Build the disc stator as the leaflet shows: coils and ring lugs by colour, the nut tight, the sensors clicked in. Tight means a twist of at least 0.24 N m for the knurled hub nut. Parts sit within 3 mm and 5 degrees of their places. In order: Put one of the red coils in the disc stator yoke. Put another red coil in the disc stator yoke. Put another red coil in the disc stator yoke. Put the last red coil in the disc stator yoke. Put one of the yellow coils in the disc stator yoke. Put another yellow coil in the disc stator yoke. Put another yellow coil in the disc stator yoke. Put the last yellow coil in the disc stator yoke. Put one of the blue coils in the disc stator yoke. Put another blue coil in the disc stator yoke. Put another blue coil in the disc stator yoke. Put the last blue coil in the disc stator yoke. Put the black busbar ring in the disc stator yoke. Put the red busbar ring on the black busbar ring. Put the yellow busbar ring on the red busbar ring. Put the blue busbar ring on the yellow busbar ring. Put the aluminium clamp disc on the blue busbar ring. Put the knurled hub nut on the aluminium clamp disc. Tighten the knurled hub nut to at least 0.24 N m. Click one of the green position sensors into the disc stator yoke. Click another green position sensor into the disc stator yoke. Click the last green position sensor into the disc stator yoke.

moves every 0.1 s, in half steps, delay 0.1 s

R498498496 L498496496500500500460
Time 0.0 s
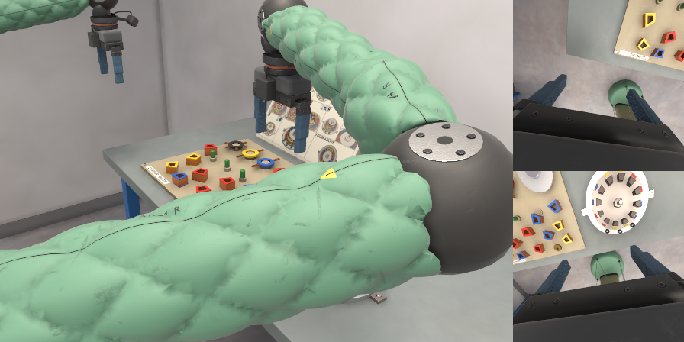C526 R512583449500600500557500418110e535543325 L402583559500600500557500418110e281554531

R501498490 L510498499500502500460
R503496482 L526500504500504500460
R511496459 L561518510500510500460
R517498429 L599544519500516500476e595442522
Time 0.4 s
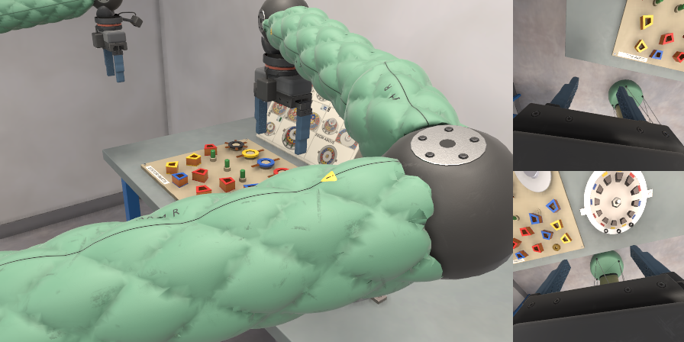C526 R513582445500600500557500418110e536544321 L408584561500600499554500416050e286550532

R524498405 L627568524502520500500
R527498394 L637582527502520500500
R525496391e500514406 L635590527502520498500e647472526
R521496391e496512404 L630592529500522498500e651484520
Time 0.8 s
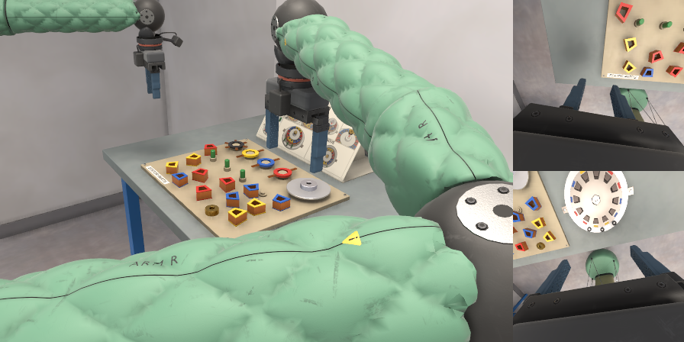C526 R518583425500600500557500418110e537547300 L435601567499600500542500409046e311541537

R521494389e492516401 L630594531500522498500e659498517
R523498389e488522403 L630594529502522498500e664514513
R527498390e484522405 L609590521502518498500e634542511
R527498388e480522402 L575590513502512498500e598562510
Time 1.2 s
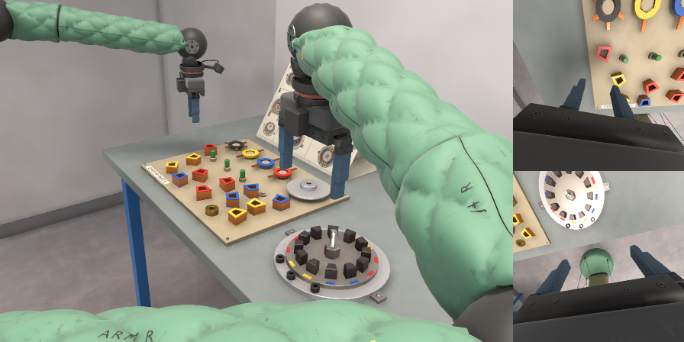C526 R524583402500600500557500418110e534550277 L461621573499600499528500404046e340543540

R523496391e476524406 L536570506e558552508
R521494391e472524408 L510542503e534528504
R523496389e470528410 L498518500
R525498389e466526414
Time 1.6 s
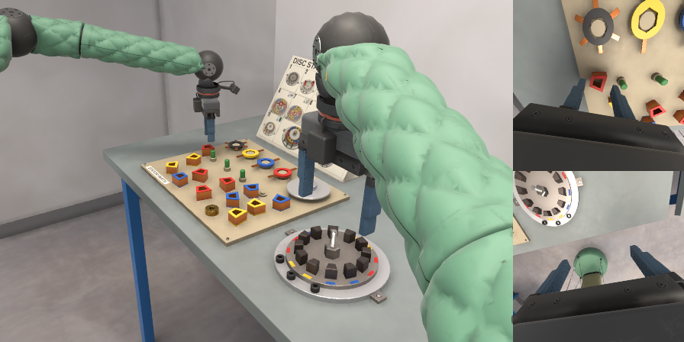C526 R529582379500600500557500418110e527554254 L466632574500600500526500403046e345549541

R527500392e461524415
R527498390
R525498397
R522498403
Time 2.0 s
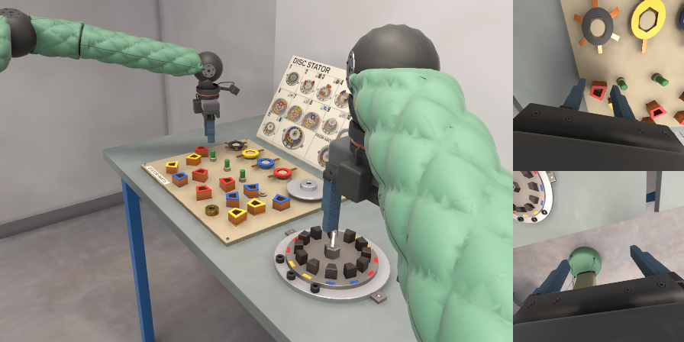C526 R535583356500600500557500418110e517560235 L466632574500600500526500403046e346550541

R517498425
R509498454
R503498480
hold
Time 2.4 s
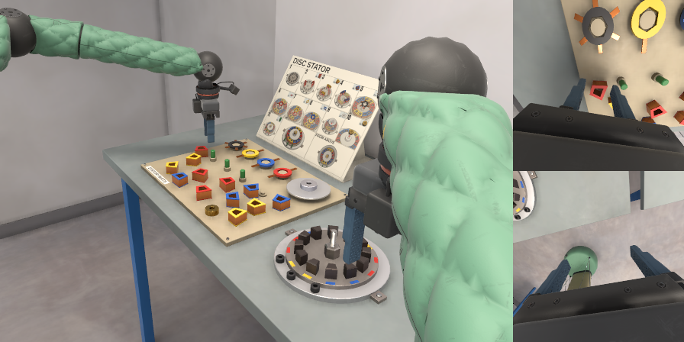C526 R538583345500600500557500418110e512563227 L466632574500600500526500403046e346550541

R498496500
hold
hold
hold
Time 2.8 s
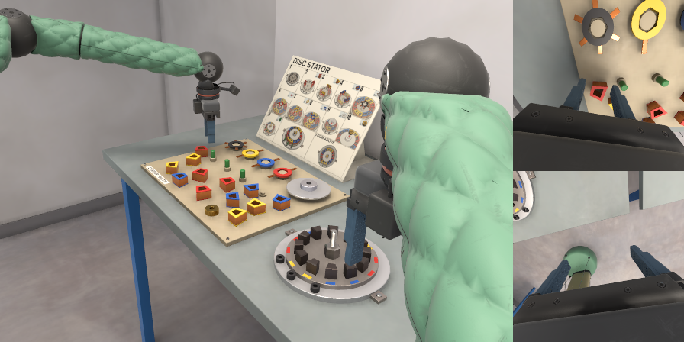C526 R538583345500600500557500418110e511563226 L466632574500600500526500403046e346550541

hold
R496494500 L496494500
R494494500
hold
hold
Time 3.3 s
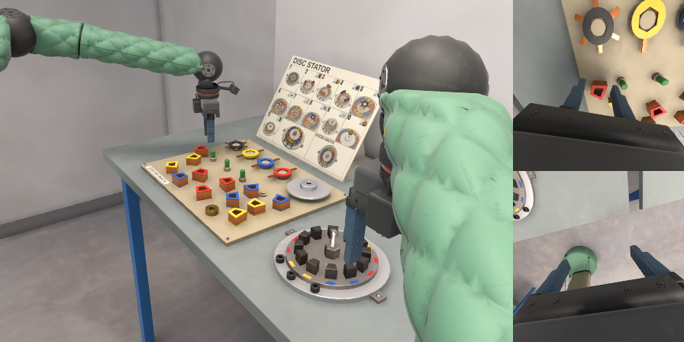C526 R537582345500600500557500418110e511563226 L466632574500600500526500403046e345550541

hold
L481500489500506500500
L465504482500510500500
L465514484500510500500
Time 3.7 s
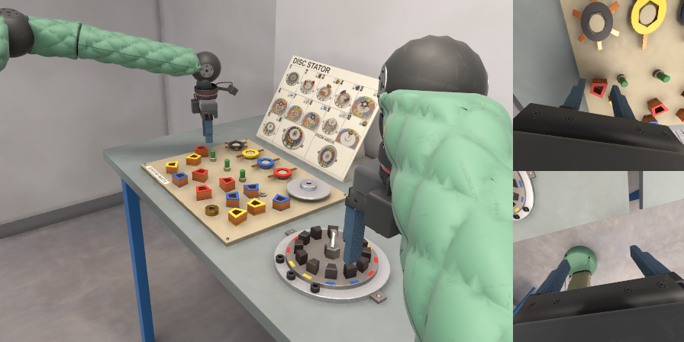C526 R538582345500600500557500418110e511563226 L462633572500600500522500403046e341550542

L475526488
L486540493500504500500e512516503
L496544496e518514501
L500532498
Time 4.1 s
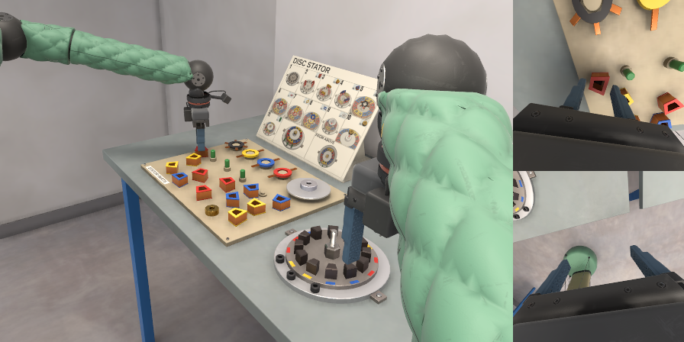C526 R537582345500600500557500418110e511563226 L460640570500600500519500402046e340553542

L498514500500500500460
L498500500500500498460
L496498498500500498460
L498498498500500500468
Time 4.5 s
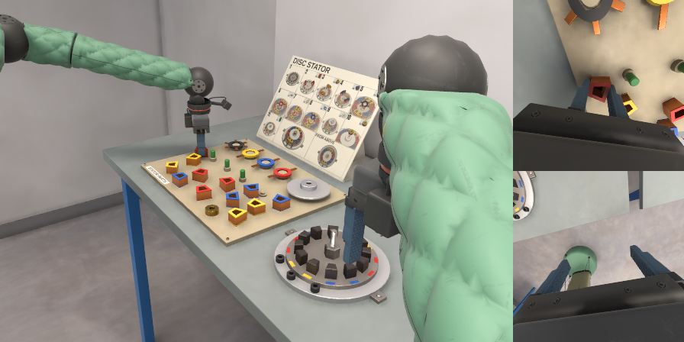C526 R537582345500600500557500418110e511563226 L459643570500600500519500402031e339554542

hold
hold
hold
hold
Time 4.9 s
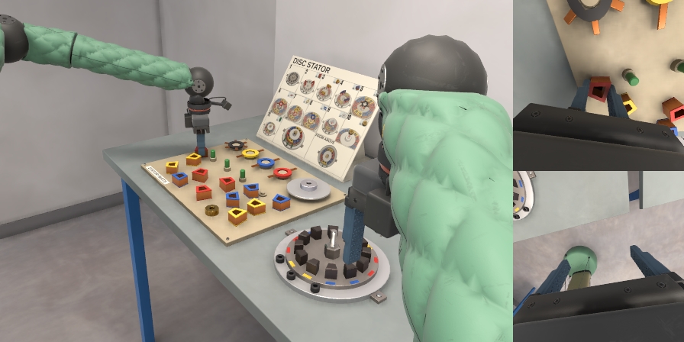C526 R537582345500600500557500418110e511563226 L460643570500600500519500402031e340554542

L496480500
L498462500
L498440498
L500432494500498500500e510476495
L514450477500494500500
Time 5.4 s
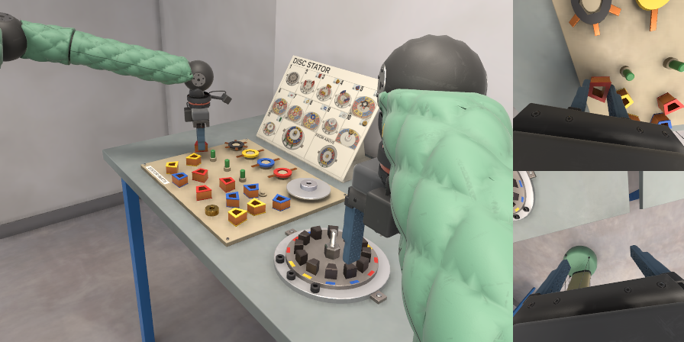C526 R537582345500600500557500418110e511563226 L460634570500600500519500402031e338550542

L533476454500488500500
L555494423500480500500e565490494
L571496402500474500500e579486491
L580496387500472500500e593480486
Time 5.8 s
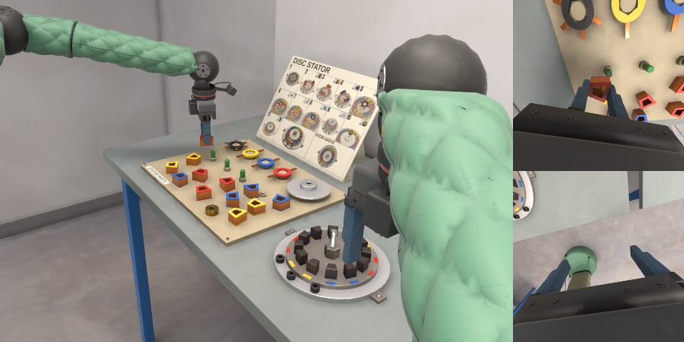C526 R537582345500600500557500418110e511563226 L468630559500600500529500404031e347546540

L580496387498472500500e597482482
L580496387498472498500e598488480
L579496391500470498500e600490477
L579496391500470500500e604488471
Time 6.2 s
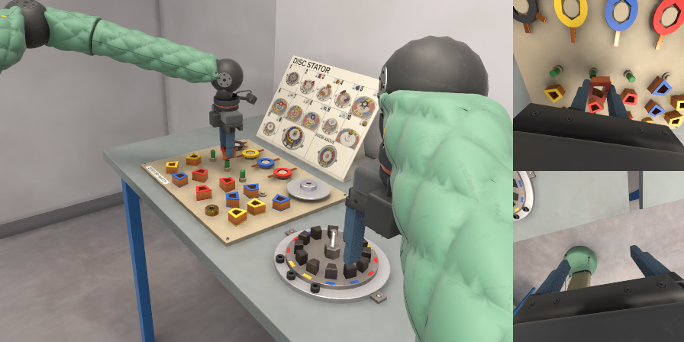C526 R538582345500600500557500418110e511563226 L486630535500600500549500413031e365542536

L577498391498472500500e606490467
L580498387498472498500e611492461
L577498391500472498500e607498459
L577496391500472500500e607498453
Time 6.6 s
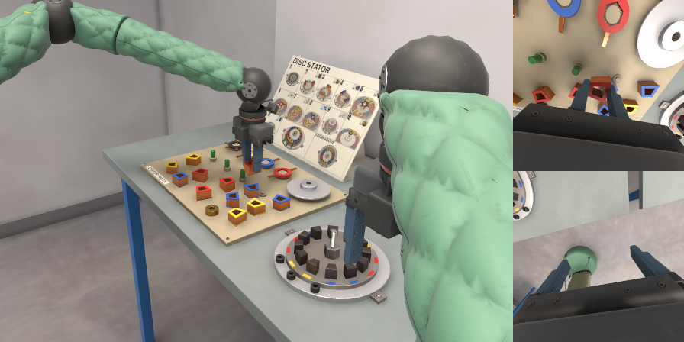C526 R538583345500600500557500418110e511563226 L503630512500600500566500425031e385538529

L577496393500472500500e610500447
L579496389500470498500e612500439
L579496389500470498500e609502435
L577494393500472498500e605506433
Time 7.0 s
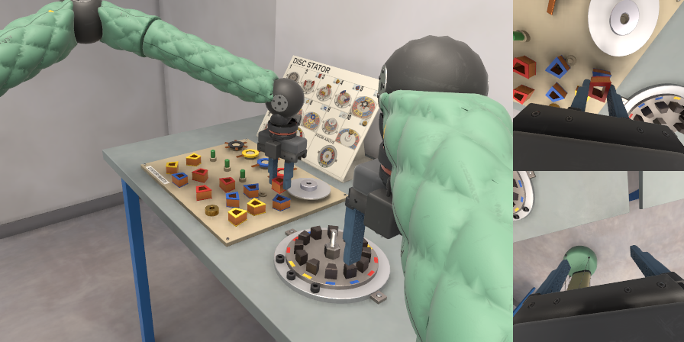C526 R538583345500600500557500418110e511563227 L520630489499600500581501441031e405536518

L580496387500472498500e607510425
L579498389500472498500e606512419
L579498389500472500500e604516413
L577496391498472500500e600522410
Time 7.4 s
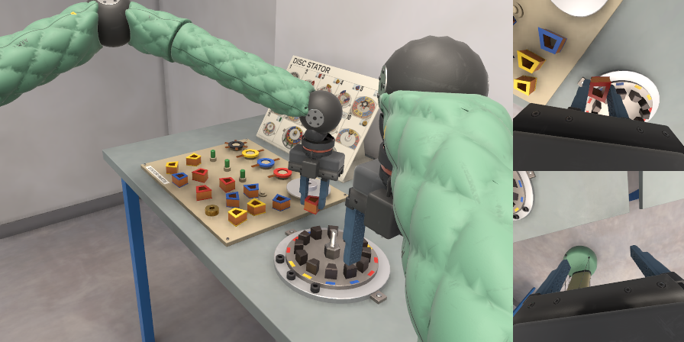C526 R538582345500600500557500418110e511563227 L538630465500600500591501459031e425536502

L577496391500470498500e597524404
L571494402500474498500e584524407
L562494412500478498500e576526413
L538500444500486498500
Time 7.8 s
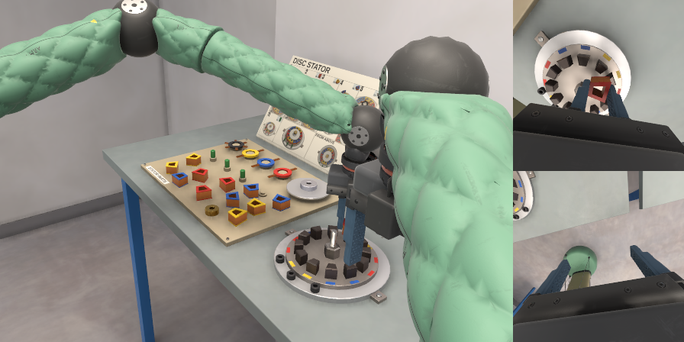C526 R538583345500600500557500418110e512563227 L554630443499600500598501478031e441537484

R496496502 L516504475500492498500
hold
L498496502
hold
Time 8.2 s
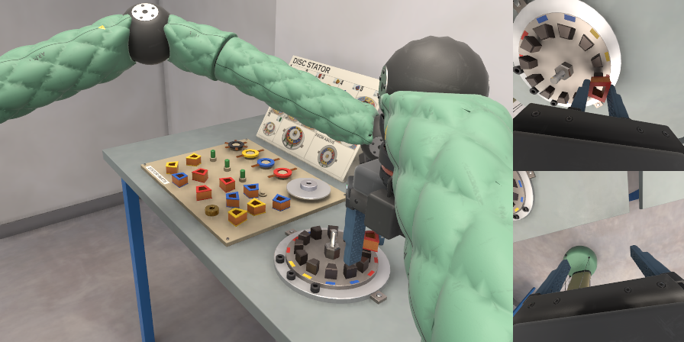C526 R538582345500600500557500418110e512563227 L558631438500600500599500483031e443539482

hold
L496498500
L496500502
L496504502
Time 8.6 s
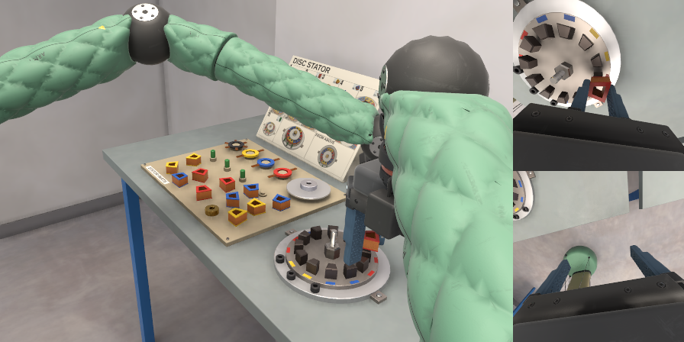C526 R538582345500600500557500418110e512563227 L558631438500600500599500483031e444539481

L496506502
L496508502
L496508500
L498508500
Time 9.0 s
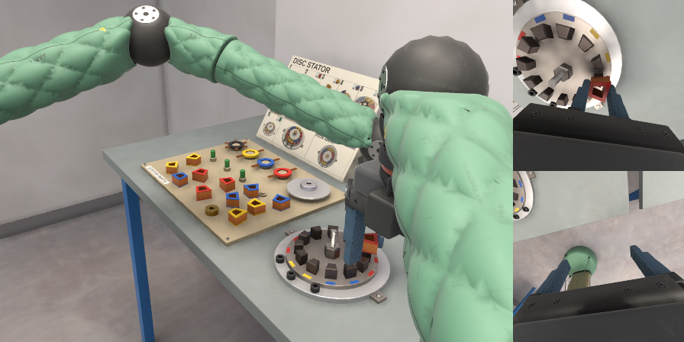C526 R538582345500600500557500418110e512563227 L558634438500600500599500483031e444540482

L498506500
L498508500
L498512500
L498516498
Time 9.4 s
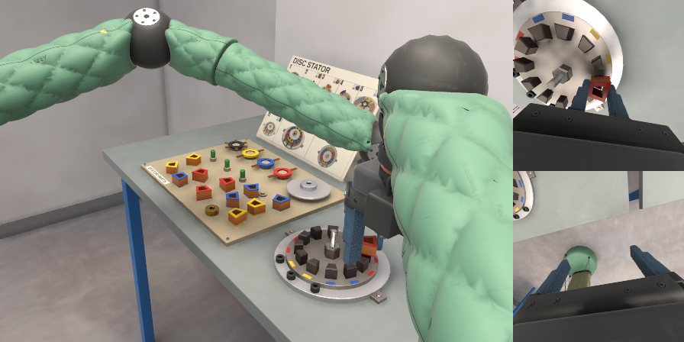C526 R537582345500600500557500418110e512563227 L558635438499600501599501483031e444541482

L500514498
L500508498
L500508498
L500508498e515520487
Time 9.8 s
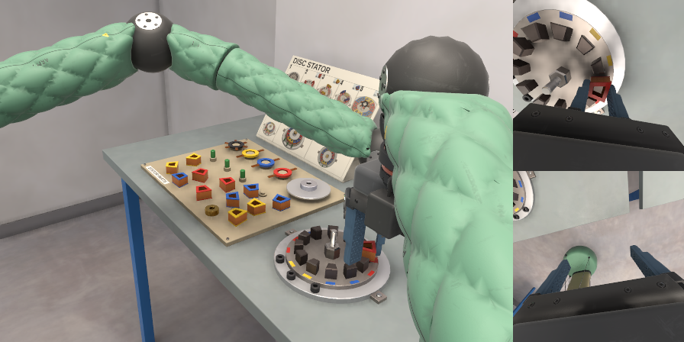C526 R538582345500600500557500418110e512563227 L558638438499600501599501483031e445543482

L500510498e513518487
L500508498
hold
L498496500
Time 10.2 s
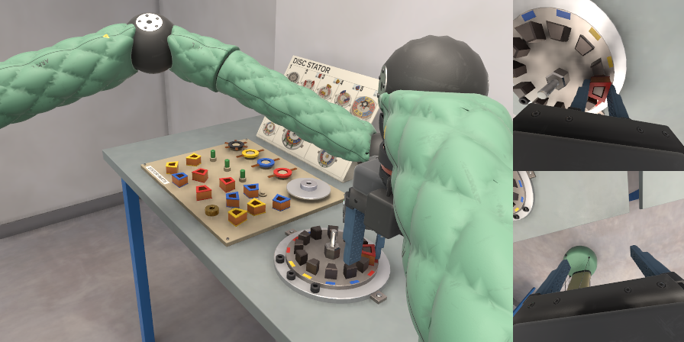C526 R538582345500600500557500418110e512563227 L558640438500600500599500483031e445543482

hold
L498496498
hold
hold
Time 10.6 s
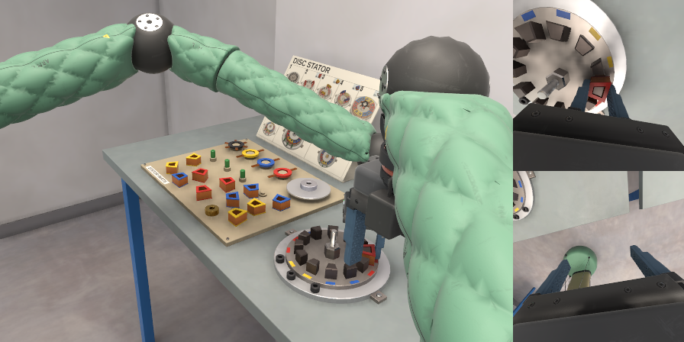C526 R538582345500600500557500418110e512563227 L558640438500600500599500483031e445543482

hold
L496496500
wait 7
L496496500500500500510
L496496500500500500509
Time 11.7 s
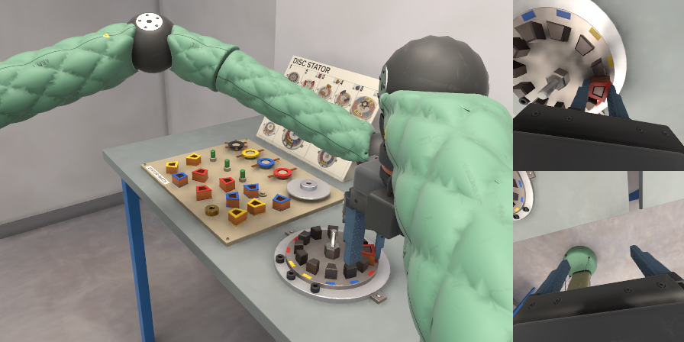C526 R538582345500600500557500418110e512563227 L558640438500600500599500483031e445543482

hold
hold
hold
L498486500
L500470500
